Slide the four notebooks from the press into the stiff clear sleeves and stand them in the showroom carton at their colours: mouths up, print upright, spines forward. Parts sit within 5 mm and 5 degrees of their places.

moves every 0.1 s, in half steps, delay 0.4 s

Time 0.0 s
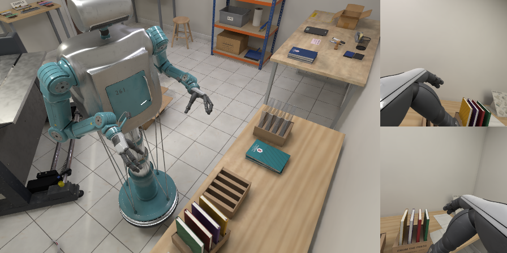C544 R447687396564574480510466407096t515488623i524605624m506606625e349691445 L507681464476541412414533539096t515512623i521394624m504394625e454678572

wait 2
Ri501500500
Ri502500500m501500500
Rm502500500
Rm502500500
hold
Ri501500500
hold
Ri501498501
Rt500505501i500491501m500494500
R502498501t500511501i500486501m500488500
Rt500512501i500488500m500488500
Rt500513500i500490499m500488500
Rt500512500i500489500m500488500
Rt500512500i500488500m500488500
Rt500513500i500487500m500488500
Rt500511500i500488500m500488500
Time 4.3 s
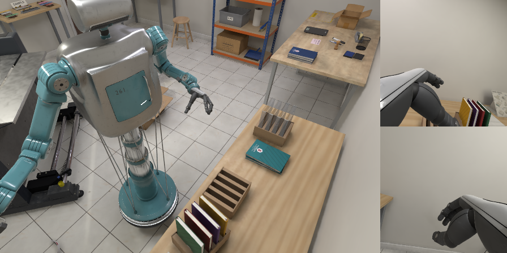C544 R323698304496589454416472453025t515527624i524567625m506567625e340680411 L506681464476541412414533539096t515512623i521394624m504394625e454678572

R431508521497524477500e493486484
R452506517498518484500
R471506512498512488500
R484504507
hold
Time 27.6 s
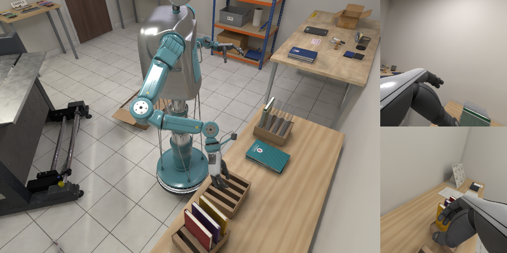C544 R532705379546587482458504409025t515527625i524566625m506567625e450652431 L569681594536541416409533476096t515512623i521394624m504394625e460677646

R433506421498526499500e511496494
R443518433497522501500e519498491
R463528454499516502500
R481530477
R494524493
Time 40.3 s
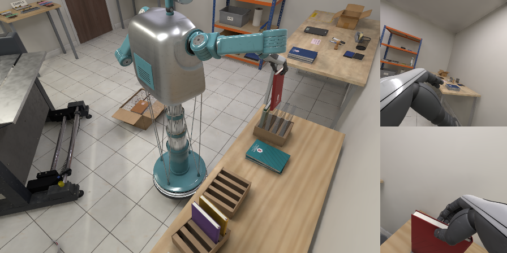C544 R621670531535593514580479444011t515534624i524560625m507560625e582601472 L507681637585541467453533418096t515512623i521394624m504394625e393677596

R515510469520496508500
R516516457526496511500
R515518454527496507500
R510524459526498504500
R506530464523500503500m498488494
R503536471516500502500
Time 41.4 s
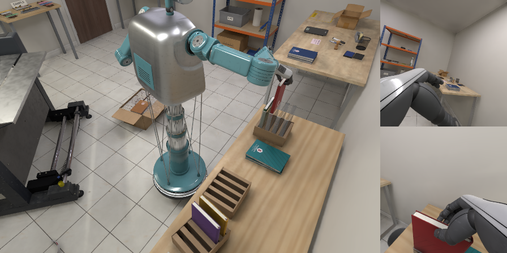C544 R625678518526587541582501443011t515533624i524560625m505560625e567620446 L507681637585541467452533418096t515512623i521394624m504394625e393677596

R498514499
hold
hold
hold
R499502502 L500504500
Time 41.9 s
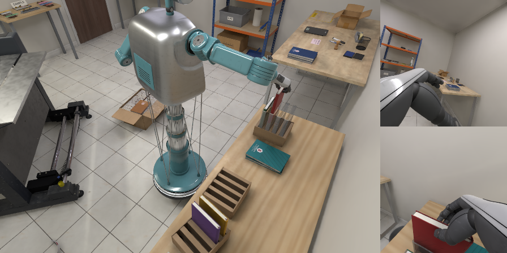C544 R625689517526587542582503444011t515533624i524560625m506560625e569619448 L507681637585541467453533418096t515512623i521394624m504394625e393677596

R500514500e503506503 L500516500e489506517
R500532500e503522503 L500534500e481516529
R502546501e503536503 L499550502e480524533
R499554502e508536508 L500556500e483524532
R500550500e505538504 L500550500e487526525
R500542500e499544497 L500542500e492530518
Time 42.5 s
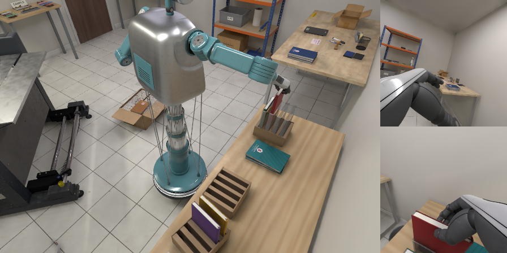C544 R625691517526587542582503444011t515533624i524560625m506560625e570618449 L507682637585541467453533418096t515512623i521394624m504394625e392678598

R500538500e496550494 L498540499e494530515
R497536501e493554491 L498540499e495530513
R497526501e482570480 L500528500e497532507
R500510500e486544486 Le498518506
Re495512496
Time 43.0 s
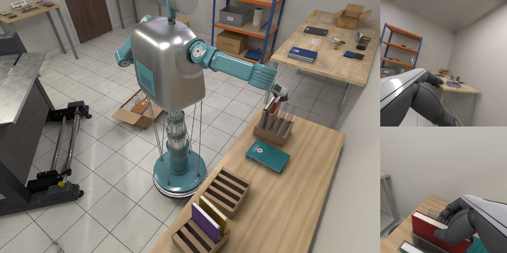C544 R625704517526587542582503443011t515533624i524560625m506560625e571628450 L507695637585541467453533418096t515512623i521394624m504394625e389684605

hold
hold
hold
R500500500
R500508500
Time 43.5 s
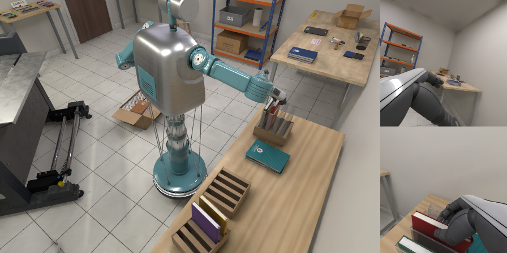C544 R625710517526587542582503443011t515533624i524560625m506560625e569640448 L507700637585541467453533418096t515512623i521394624m504394625e388690607

R500520500502498501500e515472521
R499530502e523468527
R499534502t502517494i499492497m500492496
R497528501t501506498i500497499m500497499
R500514500t500499500i500501500m500501500
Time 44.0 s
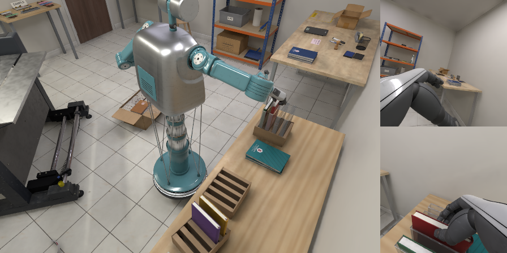C544 R625710517526587542582503443011t515533624i524560625m506560625e570638449 L507701637585541467453533418096t515512623i521394624m504394625e388690607

R498506499t500499500i500502500
Rt500499500i500502500m500503501
Rt500499500i500503500m500504501
Rt500496500i500504500m500506501 L500500500
Rt500496500i500504500m500508501
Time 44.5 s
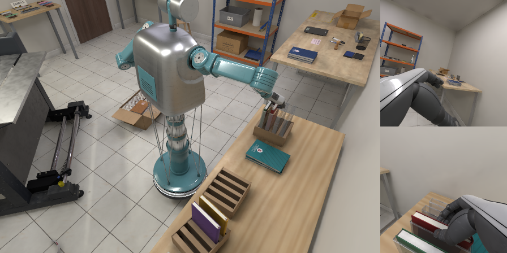C544 R625717517526586543583503444013t515531624i524560625m506560624e575633455 L507701637585541467453533418096t515512623i521394624m504394625e388690607

Rm500508502
Rm500508502
Ri500501500
Rt501500500m500501501
Rm500497500
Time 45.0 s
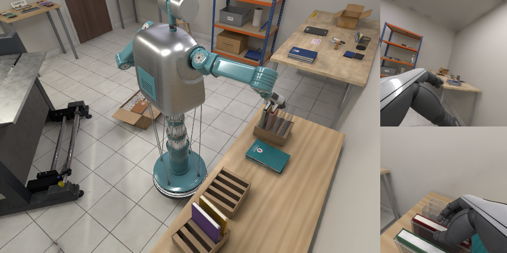C544 R625717517526586543583503444021t514528624i524565625m506563624e575633455 L507701637585541467453533418096t515512623i521394624m504394625e388690607

hold
hold
R501494498
R501484498t500499500i500501500m500501500
R503464499t500498500i500502500
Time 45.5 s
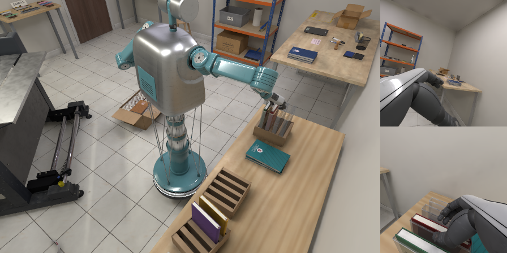C544 R625717517526587543583503444026t515527624i524567625m506569626e575633455 L507701637585541467453533418096t515512623i521394624m504394625e388690607

R503444499
R502432501t500499500e440602447
R499430502e458576472
R500442496e476534486
R503458499e489518495
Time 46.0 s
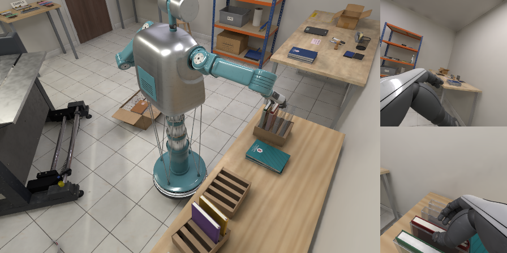C544 R625714517525587543583503444027t515526624i524567625m506568626e572635451 L507701637585541467453533418096t515512623i521394624m504394625e388690607

R503478499
hold
R500500500
hold
hold
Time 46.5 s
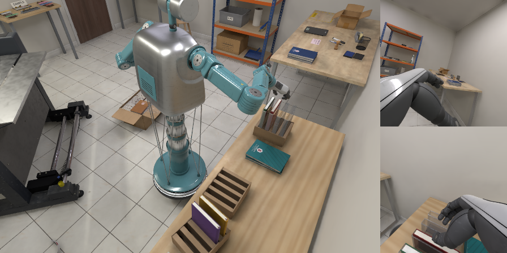C544 R625698517525587543583504444028t515525624i524568625m506568626e562651444 L507701637585541467453533418096t515512623i521394624m504394625e388690607

B500500499
B502501494
B506504484
B511507473
B515509463
B518510453
R500500500 B521512445
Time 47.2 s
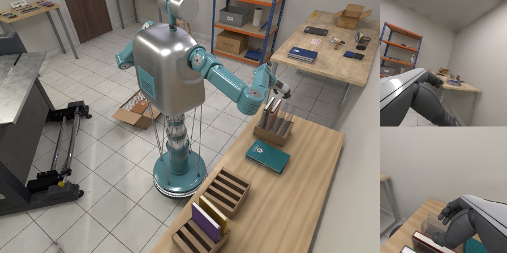C544 R625697516526587543583504444028t515525624i524568625m506568626e562651443 L508701637585541466452533419096t515512623i521394624m504394625e388690608

B524513438
B527514432
B529515427
B530516424
B531517422
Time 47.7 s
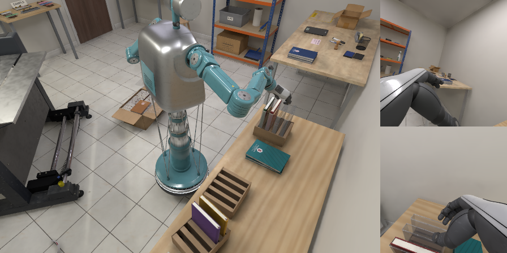C544 R623697502532586539573504432028t515525624i524568625m506568626e549652440 L525701639579541454440533427096t515512623i521394624m504394625e403690629

B531517422
B530516423
B529515426
B527515430
B525514435
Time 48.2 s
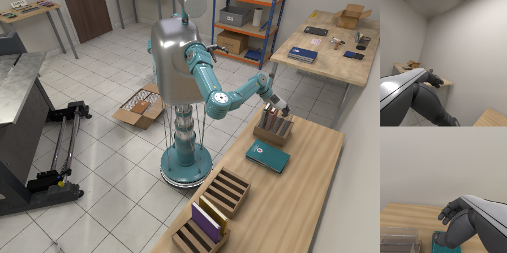C544 R614697478541586528551504414028t515525624i524568625m506568626e525652438 L558701637563541434422533446096t515512623i521394624m504394625e437690661

B522512442
B519510451
B516509460
B512507469
B508505479
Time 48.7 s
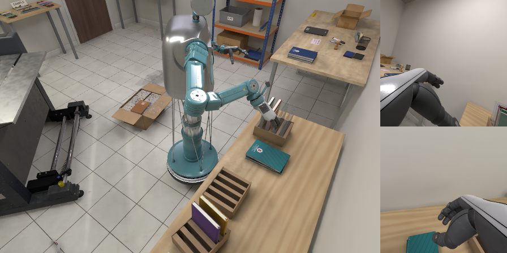C544 R599697457548586516526504403028t515525624i524568625m506568626e502652444 L588701626542541419410533470096t515512623i521394624m504394625e479690681

B503502490
hold
hold
hold
hold
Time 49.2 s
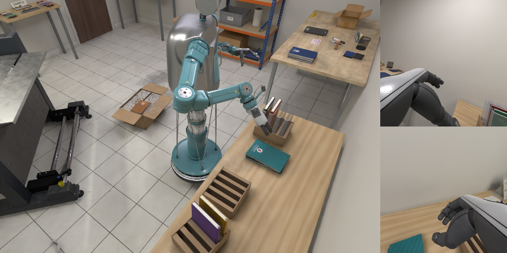C544 R589697448549587509512504401028t515525624i524568625m506568626e492652449 L603701616530541414407533483096t515512623i521394624m504394625e502690687

hold
hold
hold
hold
R501502498
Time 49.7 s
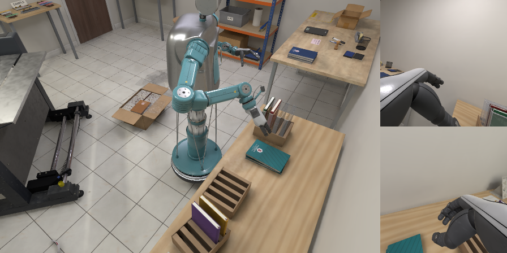C544 R588697448549587509511504401028t515525624i524568625m506568626e491651449 L603701616530541414407533483096t515512623i521394624m504394625e502690687

R503504493499502502500
R503506488501504503500e507500499
R504508484501504503500e506508500
R504512480501504503500e504504500
R504512474498506504500e514494497
R504512469498508506500e512496496
R504512463498510506500e512496496
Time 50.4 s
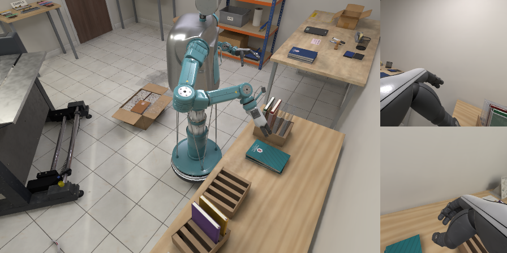C544 R589698447549587508510504401028t515525624i524568625m506568626e492651448 L603701616530541414407533483096t515512623i521394624m504394625e502690687

R500514457498512506500
R499514450497512507500e512492496
R495510444497514507500e512488496
R491508438496516509500e512488496
R486508434494516508500e512484496
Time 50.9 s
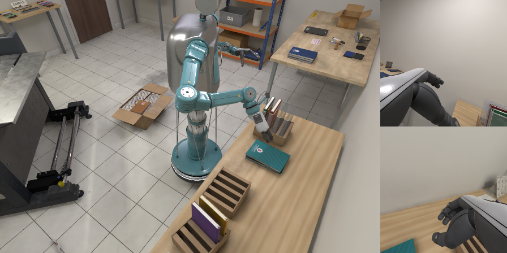C544 R590701439546589505504503400028t515525624i524568625m506568626e495651448 L603701616530541414407533483096t515512623i521394624m504394625e502690687

R480504427492518508500e508484497
R474500420492520508500e510484498
R467498417492522508500e505482498
R460492414492524508500e501482498
R452492413492526508500e501488498
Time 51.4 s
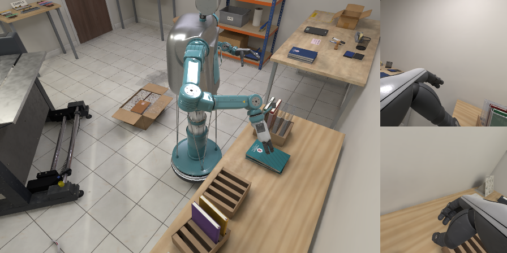C544 R587704424539592497491500400028t515525624i524568625m506568626e499648447 L603701616530541414407533483096t515512623i521394624m504394625e502690687

R445490412491526507500e496488498
R438488414491526505500e492486499
R430486417493528506500e491488501
R425486424494528504500
R421486429494528504500
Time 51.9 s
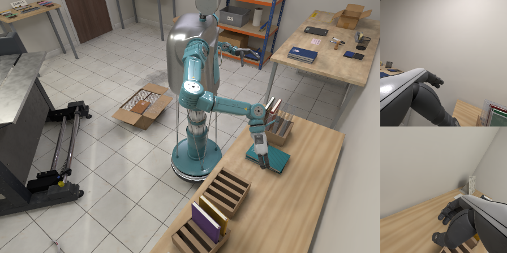C544 R578703402531594484471493405028t515525624i524568625m506568626e500644446 L603701616530541414407533483096t515512623i521394624m504394625e502690687

R422488433494526504500
R422490442494524504500e488498502 Le500498500
R424492449495524502500e487498501
R417492449495526502500e488500504
R417496455497524503500e488502502
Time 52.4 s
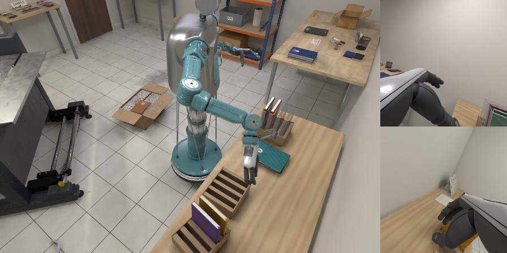C544 R559700380521593471449486415028t515525624i524568625m506568626e498640446 L603701616530541414407533483096t515512623i521394624m504394625e502690687

R433500468499518502500e488504502 Le499504497
R445500475499516502500e493502501
R456498482499514502500e497500503
R462502487499510502500e496502500
R472500490499508502500e495504502
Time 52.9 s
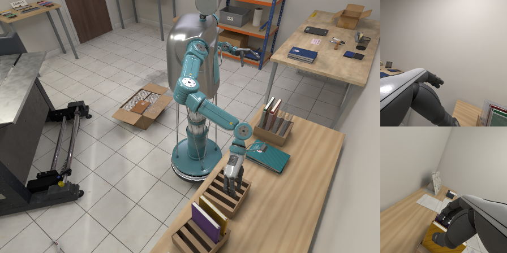C544 R539698367513593464433482428028t515525624i524568625m506568626e495639447 L603701616530541414407533483096t515512623i521394624m504394625e502690687

R482500492500506500500 Le501496503
R491500496
hold
hold
hold
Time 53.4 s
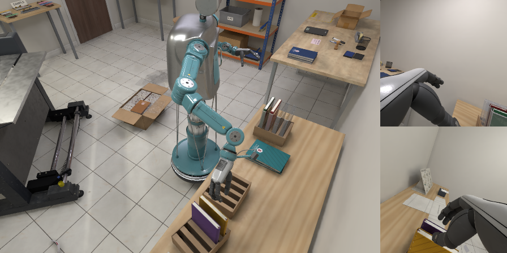C544 R527698362507593463426480436028t515525624i524568625m506568626e493640447 L603701616530541414407533483096t515512623i521394624m504394625e502691687

R498508499t500502500i500499500m500497500
R494518500498500499500t500503499m500498499
R485538500498502499500t501511498i499496499m500495498
R480554501498502499500t500501500i499500500m500499500
R478564500498502499500t500506499i499497500m500496499
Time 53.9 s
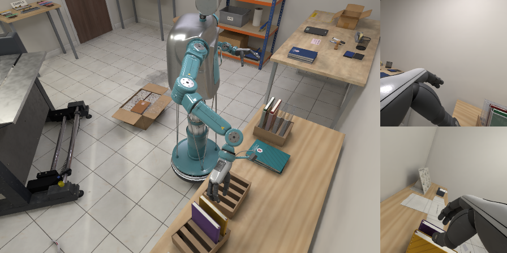C544 R526698362507593463425481437028t515525624i524568625m506568626e493639447 L603701616530541414407533483096t515512623i521394624m504394625e503690688

R479566498498502499500t499496501i500500501m500501501
R487560499t500503500i500499500m500499500
R496550500t500496501m500502501
R499534502
R500520500t500500501i501498500m500498500
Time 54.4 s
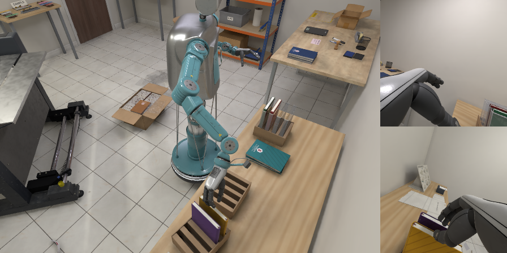C544 R521710362507592461424480438019t515531623i523566625m506564624e494641447 L603701616530541414407533483096t515512623i521394624m504394625e503690687

R500510500t500504500i501497500m500495500
R500506500t500505500
Rt500505500i500496500m500495500
Rt500499500m500500499
Rt500499500i500496501
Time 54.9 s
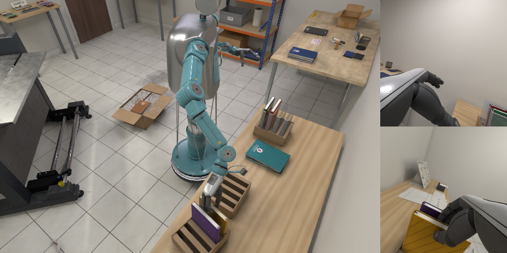C544 R520720361507592461424480439020t515529624i524565625m506564625e499645447 L603701616530541414407533483096t515512623i521394624m504394625e503690687

Rt500510497i499498499m500495498
Rt502520494i498494498m499490497
Rt503527490i498491496m499487496
Ri498490496m499488495
Ri498489496m499486494
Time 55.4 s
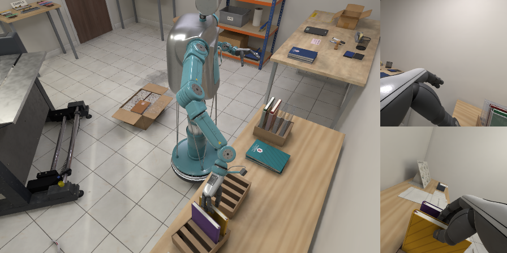C544 R520721362507592461424480439016t515531625i524561626m506562625e499645447 L603701616530541414407533483096t515512623i521394624m504394625e503690687

R500498500
R500492500
R500484500
R500464500
R499442502
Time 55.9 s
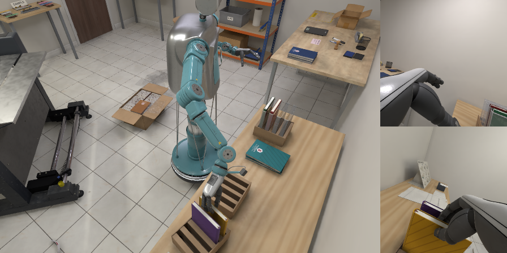C544 R520721361507592461424480438012t515534624i523561625m506561625e499645447 L603701616530541414407533483096t515512623i521394624m504394625e503690687

R499420502
R499410502
R510418506
R524438516500496500500
R548464531499492502500t501524490i499489496
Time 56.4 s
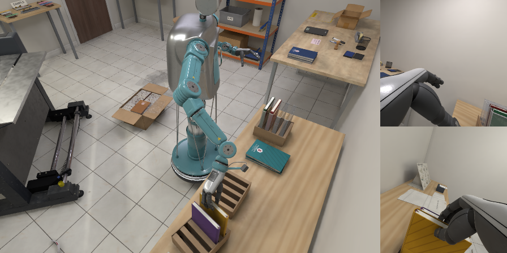C544 R520712362507592461424480439012t515534624i523561625m505560625e496642447 L603701616530541414407533483096t515512623i521394624m504394625e503690687

R569484543498488504500
R586494555500486504500
R591496562500486504500
R594496565498484504500
R594494567498482504500
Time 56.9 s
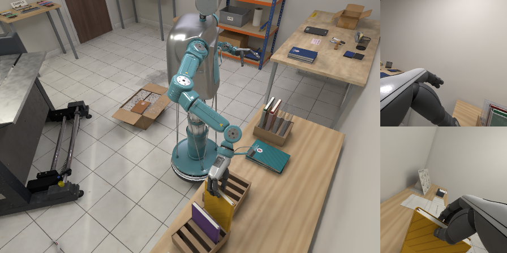C544 R527696366508592461426479436011t516534624i523561625m505559625e489637448 L603701616530541414407533483096t515512623i521394624m504394625e503690687

R591492568500480504500
R591488568498480504500
R590484570498478504500
R587482573498476504500
R584478574498476504500
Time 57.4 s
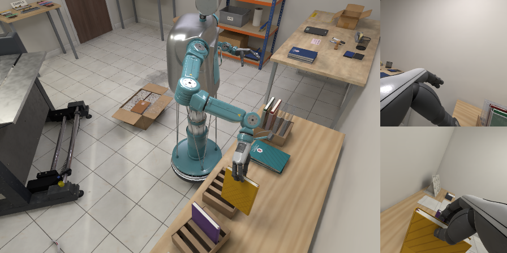C544 R551695382510592462437476426011t516534624i523561625m505559625e496640447 L603701616530541414407533483096t515512623i521394624m504394625e502690687

R582476575498474504500e544500499
R580472574498472504500e540500502
R579468576498470504500t500524491e544502503
R576468579498470504500
R573462580497468503500
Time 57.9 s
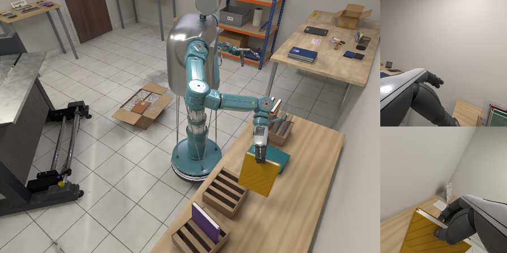C544 R574691401514592463455473415011t516534624i523561625m505559625e506643446 L603701616530541414407533483096t515512623i521394624m504394625e502690687

R569458580497466503500
R566456581497466503500
R563456582497464503500
R560456585497464503500e537492509
R554458589497464503500e537488509 Le500500500
